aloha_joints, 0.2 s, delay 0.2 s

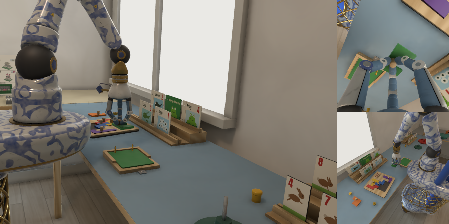R joints -52 24 -43 137 33 29 -22, 365 69 837, 1 -1 -100, 100 6 1, 8, tips 0 -12 146, 12 7 145, -9 5 145. Torso joints 496. Base. Camera -138 -970 1127, 56 80 -21, 82 -56 6
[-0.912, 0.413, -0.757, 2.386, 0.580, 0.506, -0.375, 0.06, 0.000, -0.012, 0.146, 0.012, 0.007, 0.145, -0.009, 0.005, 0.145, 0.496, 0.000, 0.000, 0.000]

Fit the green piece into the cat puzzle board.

[-1.334, 0.498, -0.865, 2.323, 0.706, 0.588, 0.457, 0.00, 0.000, -0.002, 0.140, -0.003, -0.001, 0.136, 0.006, -0.003, 0.136, 0.496, 0.000, 0.000, 0.000]
